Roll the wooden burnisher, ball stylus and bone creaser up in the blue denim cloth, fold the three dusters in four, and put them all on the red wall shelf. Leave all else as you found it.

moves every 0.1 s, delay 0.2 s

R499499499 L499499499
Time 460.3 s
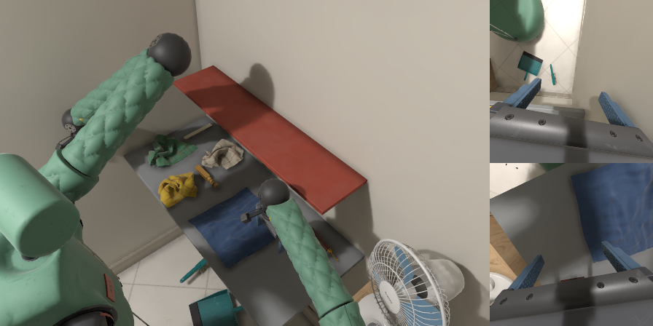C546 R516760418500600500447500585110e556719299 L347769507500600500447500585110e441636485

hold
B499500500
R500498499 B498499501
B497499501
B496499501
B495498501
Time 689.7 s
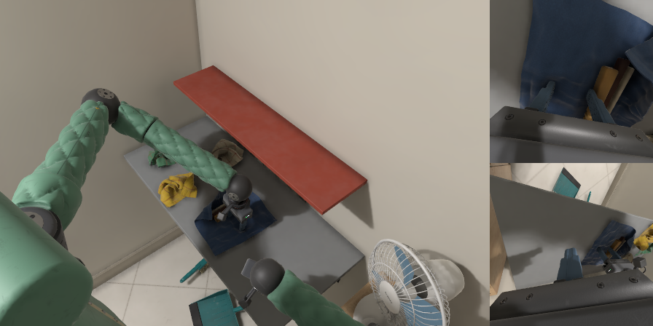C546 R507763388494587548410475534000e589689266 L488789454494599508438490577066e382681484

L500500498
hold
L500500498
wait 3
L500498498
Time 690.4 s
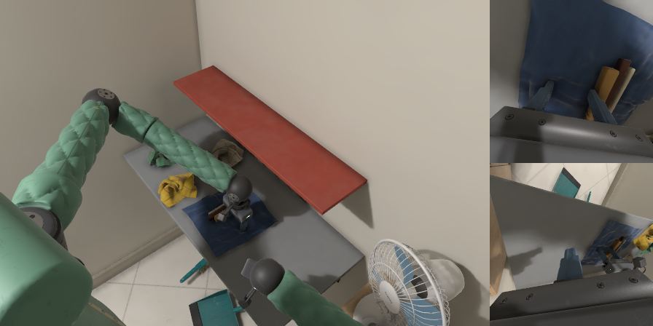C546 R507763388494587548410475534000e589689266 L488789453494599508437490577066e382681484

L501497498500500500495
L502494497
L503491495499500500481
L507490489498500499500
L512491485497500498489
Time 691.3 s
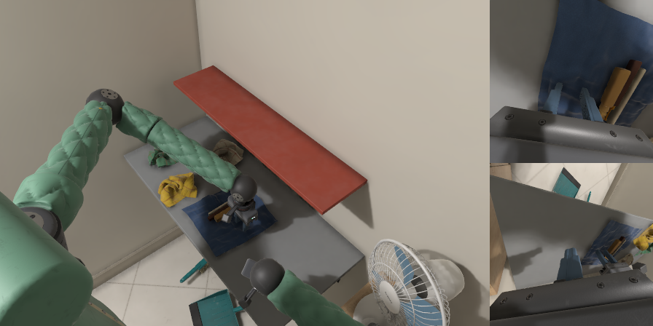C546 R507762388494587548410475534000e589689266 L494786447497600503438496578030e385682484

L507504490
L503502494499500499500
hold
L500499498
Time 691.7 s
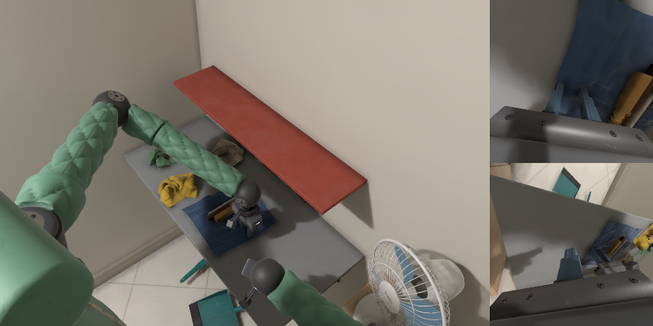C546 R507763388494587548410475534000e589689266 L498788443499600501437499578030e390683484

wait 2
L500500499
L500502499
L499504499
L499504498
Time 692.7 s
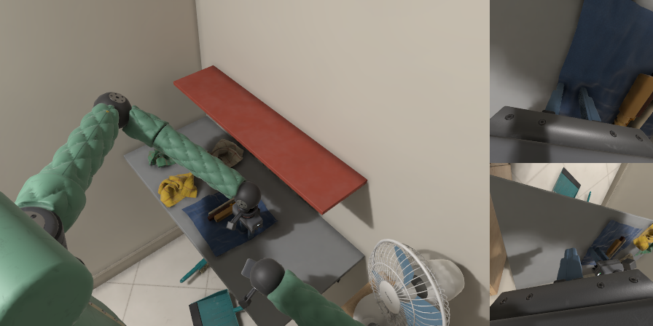C546 R507762388494587548410475534000e589688266 L498790442500600500438500578030e390684484

hold
hold
hold
hold
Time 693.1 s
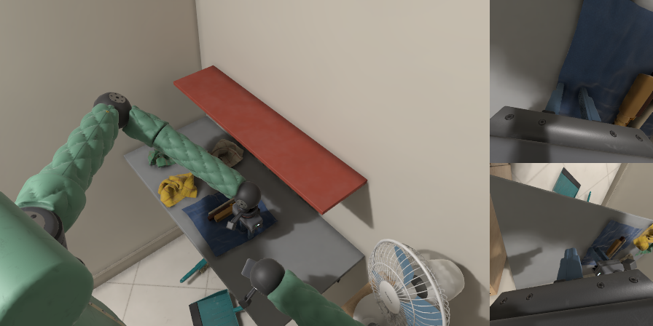C546 R507763388494587548410475534000e589689266 L498790442500600500438500578030e390684483

L500499499
L500500499
hold
L500501499500500500496
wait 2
L499501499
L499501499500500500496
hold
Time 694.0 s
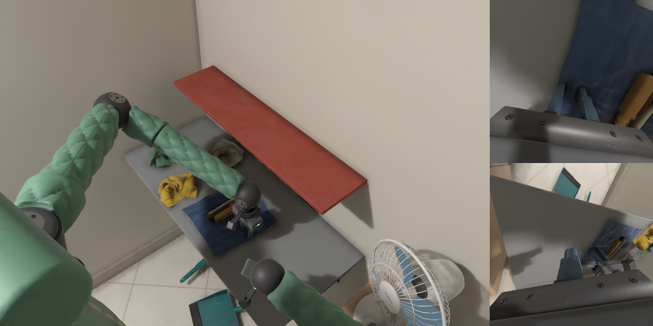C546 R507762388494587548410475534000e589689266 L498790442500600500438500578026e390685483

L499501499501500500495
hold
L499501499500500501497
hold
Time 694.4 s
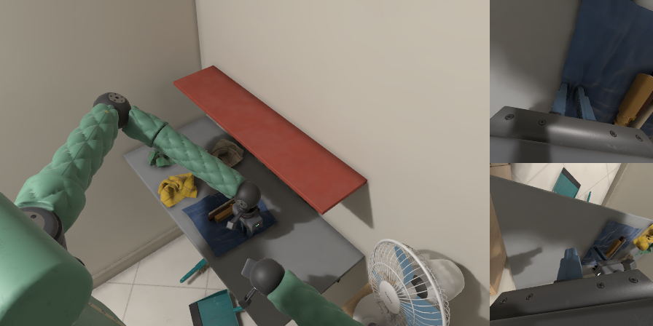C546 R507763388494587548410475534000e589689266 L498790442500600500438500578018e390685483

L499501499500500500495
hold
L499501499501499500497
hold
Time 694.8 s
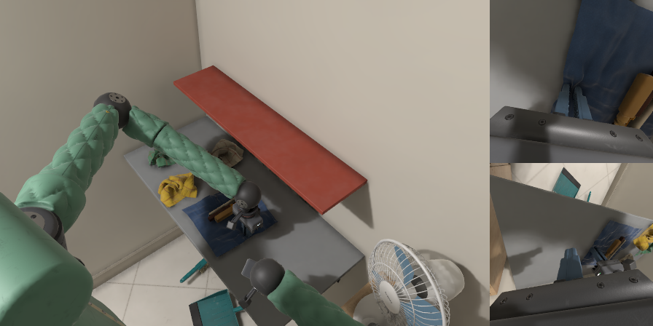C546 R507763388494587548410475534000e589689266 L498790442500600499438500578010e390685483

L499501499500500501497
hold
hold
hold
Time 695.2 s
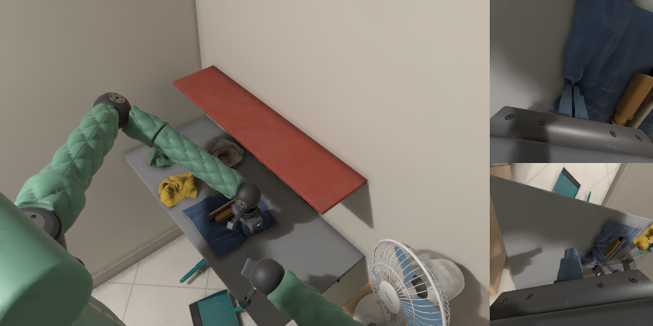C546 R507762388494587548410475534000e589689266 L498790442500600500437500578002e390685483

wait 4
L499498499500500499500
L499495500
L498487501498500498500
L496480503496499497500
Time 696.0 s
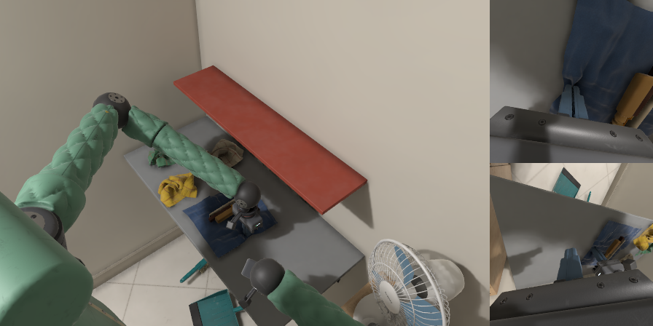C546 R507763388494587548410475534000e589689266 L498790442500600499438501578002e390685483

L494475505495499496500
L493474507495500495500
L492474509494500495500
L490476511494500495500
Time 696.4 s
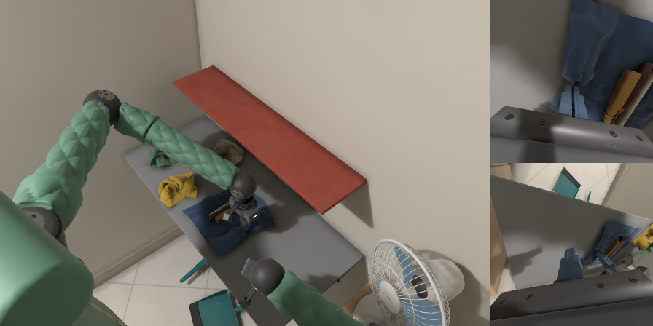C546 R507762388494587548410475534000e589689266 L496782444505600494437508577002e383682484

L489479513494500495500e475491499
L488481514494500495500
L487483516494500496500
L485485517494500496500
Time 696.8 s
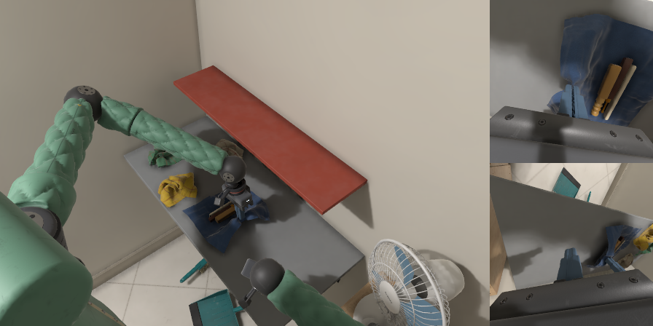C546 R507762388494587548410475534000e589689266 L492773449513598485438519576002e370678483

L484490518494500495500
L484492519494500495500
L484495519493500494500
L485499519492500494500
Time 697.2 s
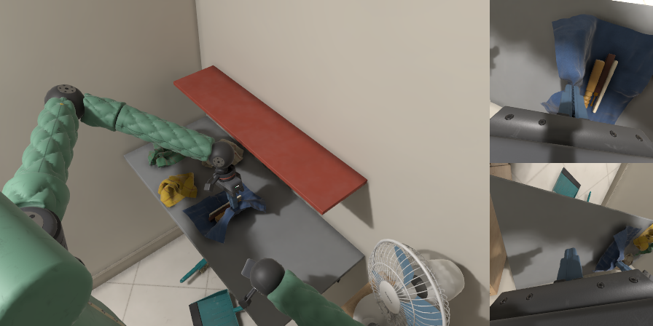C546 R507762388494587548410475534000e589689266 L486768457519595477440530574002e357676481

L485503519490500493500
L486505517489500492500
L486509516489500491500
L488511514489500490500
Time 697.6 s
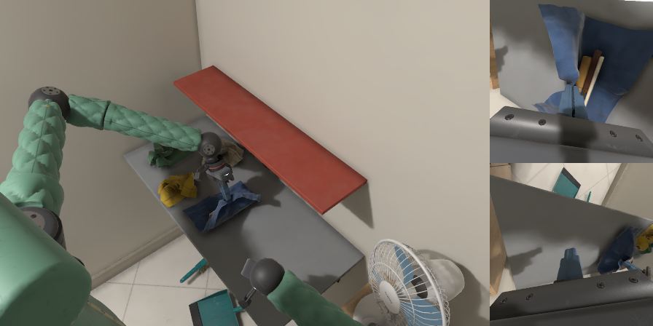C546 R507762388494587548410475534000e589689266 L479769466528589465444545570002e346676478

L489514513488500490500
L490517511488500490500e503509500
L493517509489500491500
L495517508491499492500
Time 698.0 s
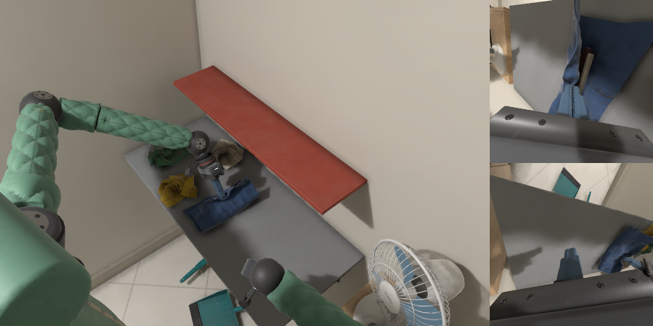C546 R507762388494587548410475534000e589689266 L474775472540577451452563561002e340678476

L496516505492500494500
L497512503494500496500
L498508501496500497500
L498503501
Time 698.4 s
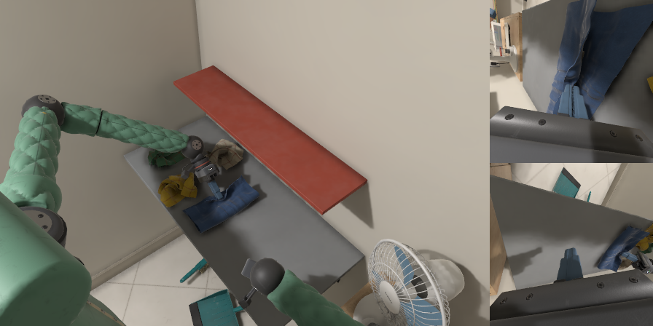C546 R507763388494587548410475534000e589689266 L472782475547566441459575551002e340682476

L499500500
L500499499500500500500
L500498499
hold
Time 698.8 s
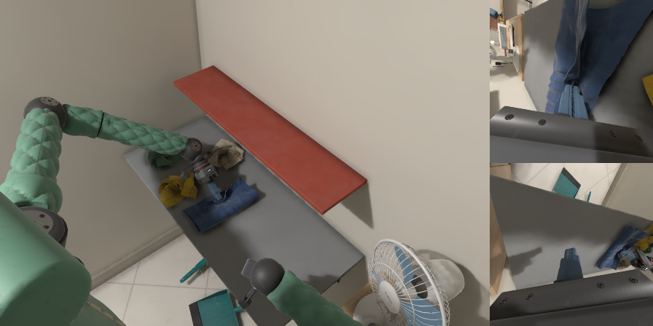C546 R507762388494587548410475534000e589688266 L472784476549563440460577549002e341684476

L499498499
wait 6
L499498499500500500517
L499497500
L498497502500500500527
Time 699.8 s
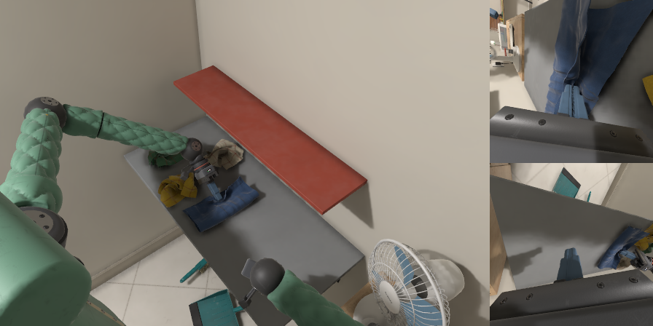C546 R507763388494587548410475534000e589689266 L472784476549563440460577549002e341684476

L496496503
L494495504501501501505
L493494506504500503500
L492492508505500504505
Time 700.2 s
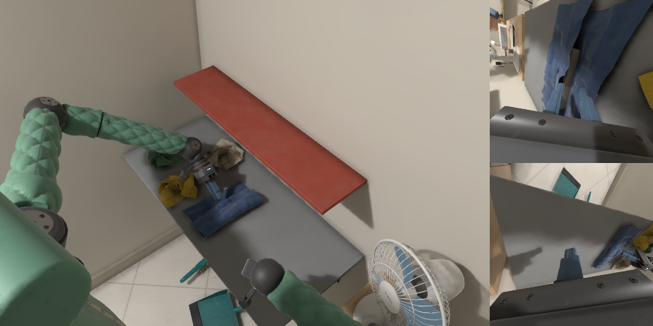C546 R507763388494587548410475534000e589689266 L471784477549563440460577549029e340683476

L491491508506500504500
L491491507507500505505
L492491505508500506500
L493489503509500507506
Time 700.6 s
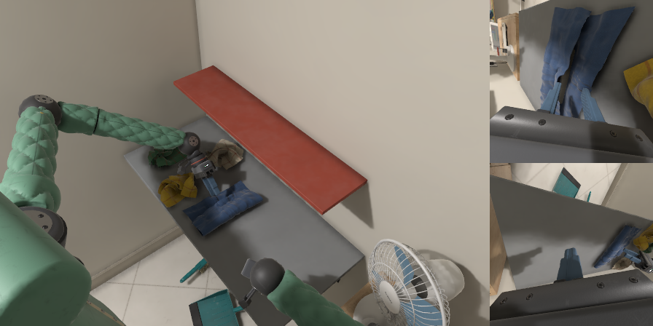C546 R507763388494587548410475534000e589689266 L467781480545569444457572554039e338681475

L495489499510500508500
L497487496511500509505
L498487494511501509500
L498487494512501509505
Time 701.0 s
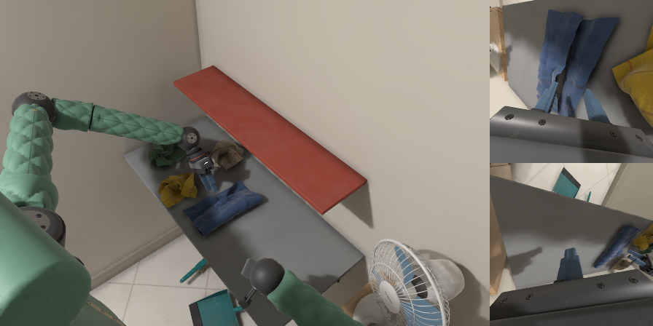C546 R507763388494587548410475534000e589689266 L465778482538580453450560562050e335678474

L498488494511500508500
L498489495510499507500
L499492496507500505500
L499495497504500503500
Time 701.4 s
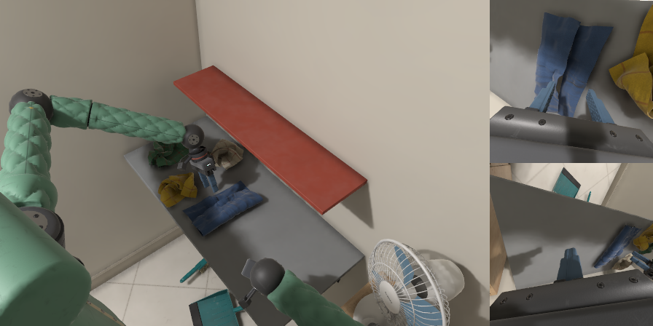C546 R507763388494587548410475534000e589689266 L464773480527590467444543571060e334675474

L499497498502500502500
hold
hold
hold
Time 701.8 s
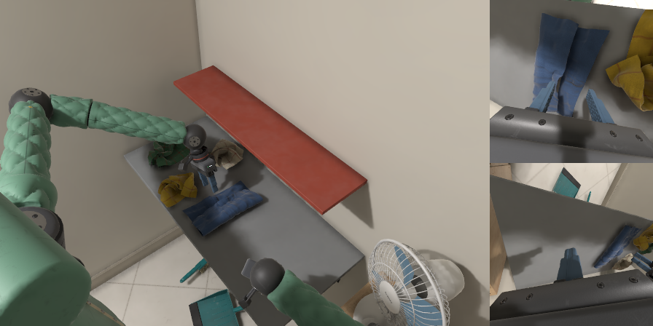C546 R507763388494587548410475534000e589689266 L463771480522594474441534573060e335675474

L501499498499500499500
L501500498497500498492
L502501499494500495500e508500503
L504503499491500493485
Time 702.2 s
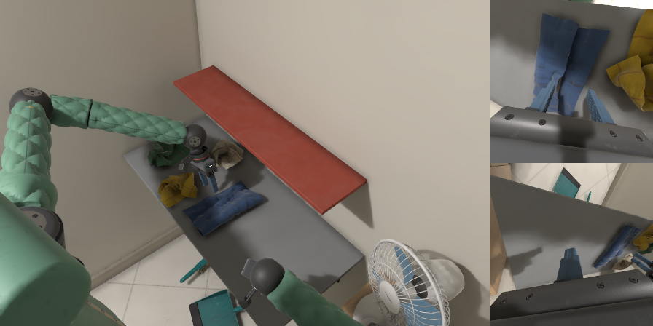C546 R507762388494587548410475534000e589689266 L464772479522594473441535573060e335675474

L506504498489500491500
L505506497487500491492
L505505497487500490500
L506505498488500490495
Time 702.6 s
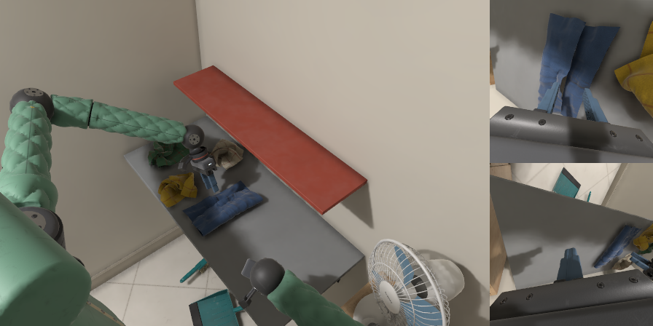C546 R507763388494587548410475534000e589689266 L466774479532586460446551567037e335675474

L507505497489500491500
L508505494490500492500
L510506491491500493500
L510507490493500495500
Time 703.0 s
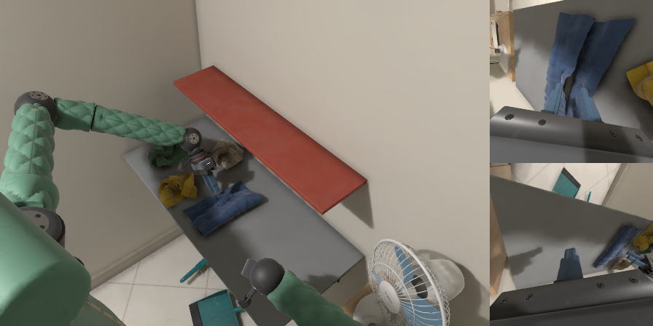C546 R507762388494587548410475534000e589689266 L468777479543573446454569557032e337678475

L509507490496500497500
L508506490498500498500
L507504491
L505502492
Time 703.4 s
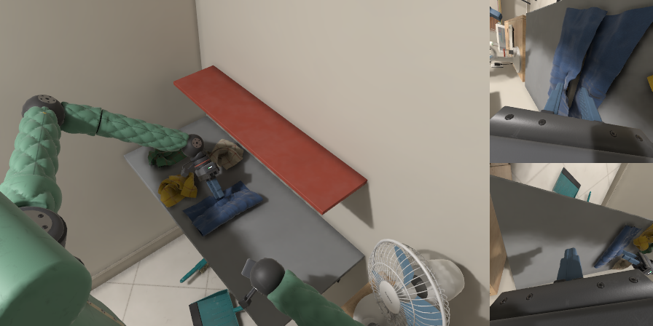C546 R507763388494587548410475534000e589689266 L473780475547565440459576550032e340682476

L503501494
hold
L500499498
hold
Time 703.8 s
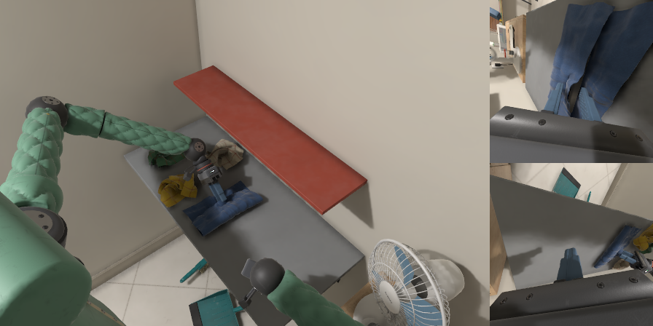C546 R507762388494587548410475534000e589689266 L475782472547564440460577550032e342683476

hold
hold
L500498499500500499483
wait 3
L499499499500500500485
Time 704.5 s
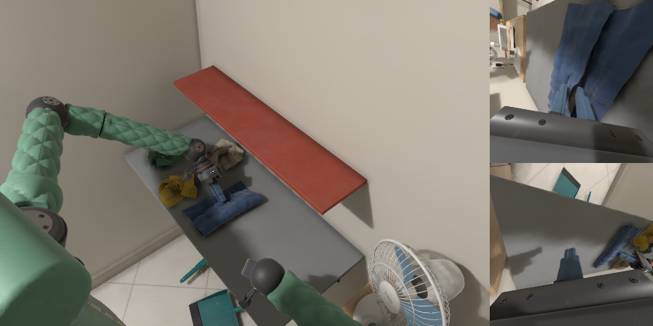C546 R507763388494587548410475534000e589689266 L475782472548564440460577550015e342684476

hold
hold
hold
hold
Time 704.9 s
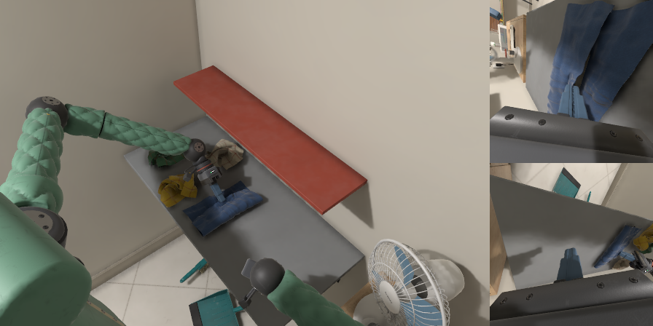C546 R507763388494587548410475534000e589689266 L475782473548564440460577550002e342684476

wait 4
L499498500
L498499501
L497500503500499501500
L496501503
L496502503
L496503503501500500500
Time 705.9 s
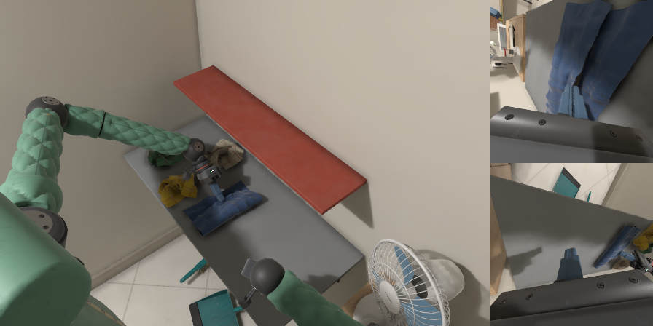C546 R507763388494587548410475534000e589689266 L474783474548564440459577550002e342684476

L496503503
L497503503
L497503502
L498501501
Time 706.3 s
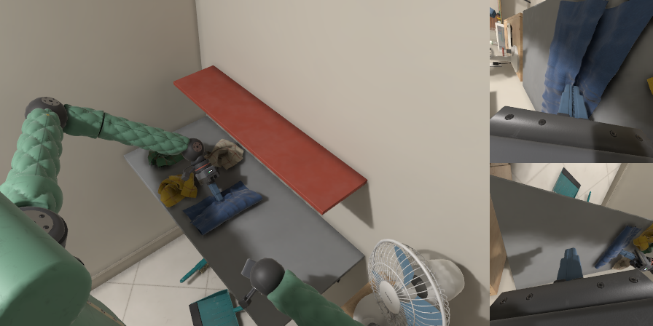C546 R507763388494587548410475534000e589689266 L472785475548565441459576550002e342684476

L499500500
hold
L499499499
hold
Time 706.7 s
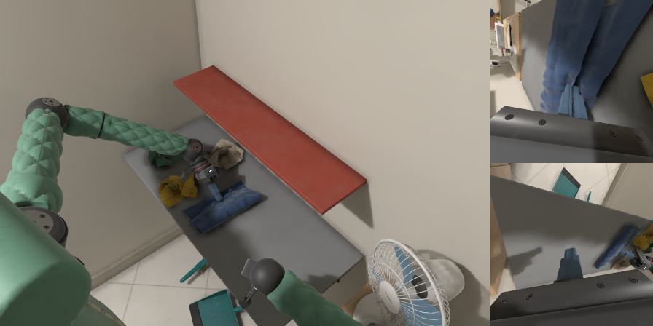C546 R507763388494587548410475534000e589689266 L472786476548565441459576550002e342684476

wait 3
L499497499500500500512
L498497501
L497496503500500499514
L495496505
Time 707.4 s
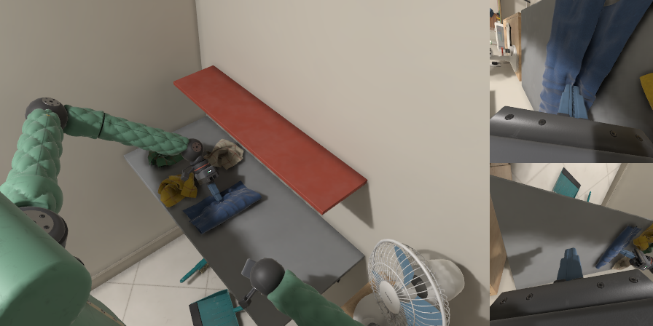C546 R507763388494587548410475534000e589689266 L471786476548565441459576550002e342684476

L494495505501500501505
L494493504503500503500
L495490502506500504510
L495487500509500507500e502490502
